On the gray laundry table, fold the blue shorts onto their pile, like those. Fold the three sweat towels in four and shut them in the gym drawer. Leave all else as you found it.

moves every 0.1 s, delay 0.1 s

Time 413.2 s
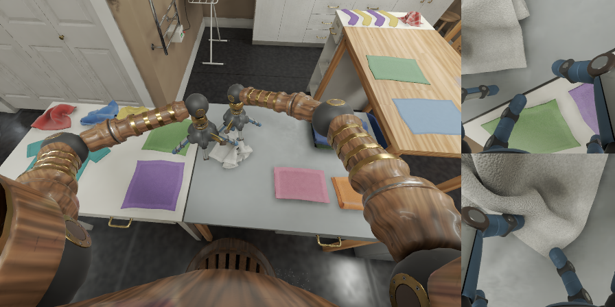C558 R507714414500600500465500594057t500461679i646500658m500538679r354500658e574605342 L471691373500600500516500401058t500539679i646500658m500461679r356500660e379619325 E505558

R501498498
hold
R501498499
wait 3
R501500498
R501502498
R501503499
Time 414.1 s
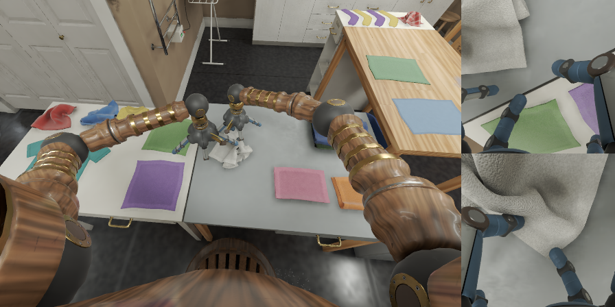C558 R507714414500600500465500594057t500461679i646500658m500538679r354500658e574605342 L471691373500600500516500401058t500539679i646500658m500461679r356500660e379619325 E505558

R501503499
R501503499
R501503499
Rm500502501
R501503498t500503500m500499501
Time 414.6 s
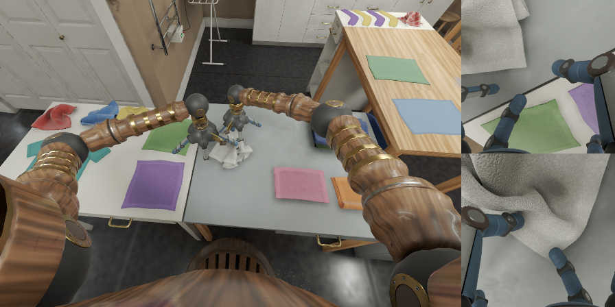C558 R507715414500600500465500594057t500461679i646500658m500538678r354500658e573606342 L471691373500600500516500401058t500539679i646500658m500461679r356500660e379619325 E505558

Rt500505500m500496501
Rt500505500
Rt500505500m501495500
R502503498t500505500m501495500
Rt500505500m500495500
Rt500505500m500496500
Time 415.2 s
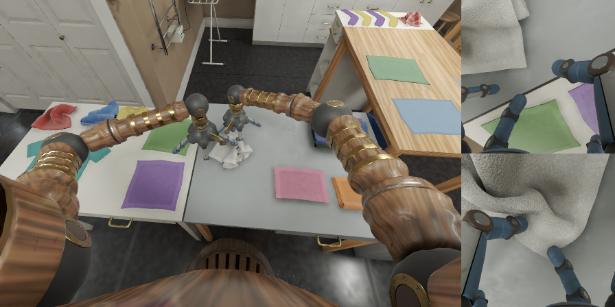C558 R507715414500600500465500594043t500469679i646500658m500531678r354500658e573606342 L471691373500600500516500401058t500539679i646500658m500461679r356500660e379619325 E505558

Rt500505500m500496500
Rt500504500m500496500
Rt500504500m500497501
Rt500504500m500497501
Rt500504501m500497501
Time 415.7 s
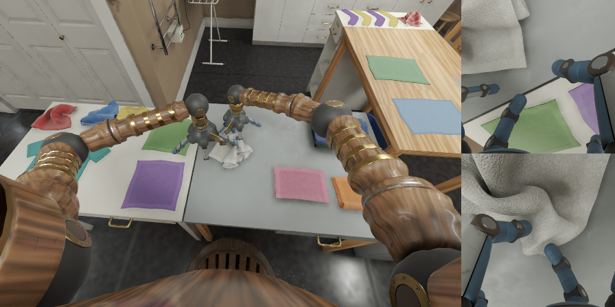C558 R507715414500600500465500594031t500475678i646500658m500526678r354500658e573606342 L471691373500600500516500401058t500539679i646500658m500461679r356500660e379619325 E505558

Rt500504501m500496501
Rt500504500m500496500
Rt500505500m500496500
Rt500505500m500496500
Rt500504500m500496500
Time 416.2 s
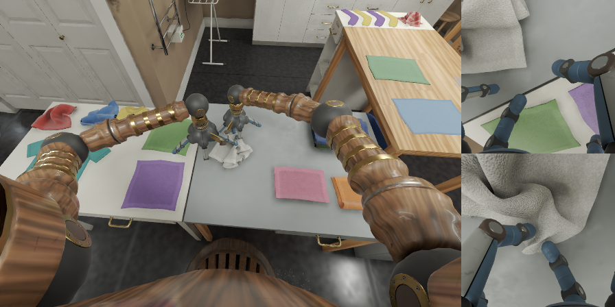C558 R507715414500600500465500594018t500483679i646500658m500520678r354500658e573606342 L471691373500600500516500401058t500539679i646500658m500461679r356500660e379619325 E505558

Rt500504500m500496501
Rt500504501m500496501
Rt500504501m500496501
Rt500501500m500499500
Rt500513492i497500502m500481489r502500502
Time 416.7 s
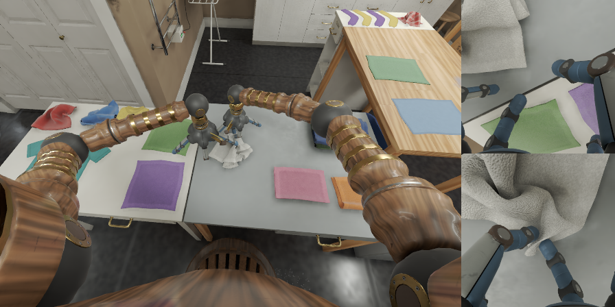C558 R507714414500600500465500594007t500489680i646500658m500515680r354500658e573606342 L471691374500600500516500401058t500539679i646500658m500461679r356500660e379619325 E505558

R502503498t500525483i494500505m500465475r505500505
Rt500532476i492500506m500455463r508500507
Ri492500506r508500507
R501502498i492500506m500457464r508500506
Ri492500505r508500506
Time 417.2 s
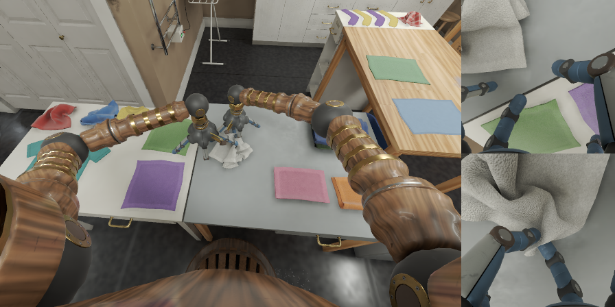C558 R507715414500600500465500594002t500491678i638500664m500513678r361500664e573606342 L471691373500600500516500401058t500539679i646500658m500461679r356500660e379619325 E505558

Ri492500505r507500505
Ri492500505r507500504
R502503498i492500505r504500502
Ri491500505r504500502
Ri491500504r506500503
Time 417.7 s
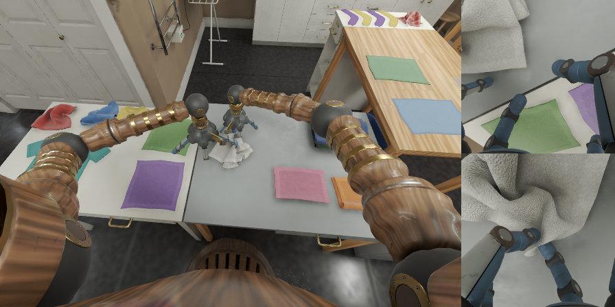C558 R507715414500600500465500594002t500491678i626500672m500513678r373500672e573606342 L471691373500600500516500401058t500539679i646500658m500461679r356500660e379619325 E505558

R501502498i492500504r507500504
Rr506500503
Rr505500502
R502503498
Rr504500501
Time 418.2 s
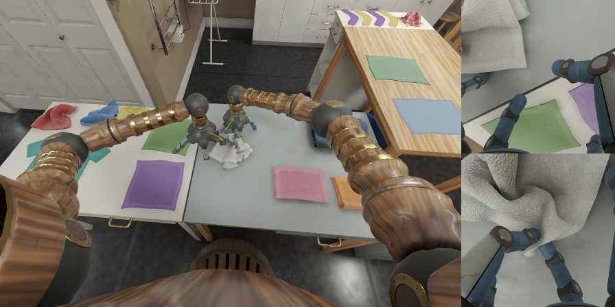C558 R507715414500600500465500594002t500491678i615500677m500513678r384500677e573606342 L471691373500600500516500401058t500539679i646500658m500461679r356500660e379619325 E505558

R502502498
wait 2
R503496498500498500500
R506493497500497500500
R509491497500496500500
R511489497500495500500
